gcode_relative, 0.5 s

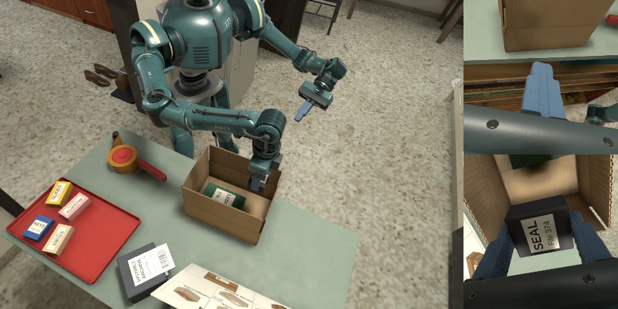R 603 -208 249, 1 1 -100, -45 89 1, 59. L 507 68 247, 10 -84 -54, -99 -12 0, 0. Base. Camera 858 -570 893, -45 43 -79, 64 77 6

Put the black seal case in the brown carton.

T1 G91 G1 X1.3 Y-0.1 Z-129.1 A0.0 B0.0 C0.0 S48.9
T2 G91 G1 X0.0 Y0.0 Z0.0 A0.0 B0.0 C0.0 S0.1
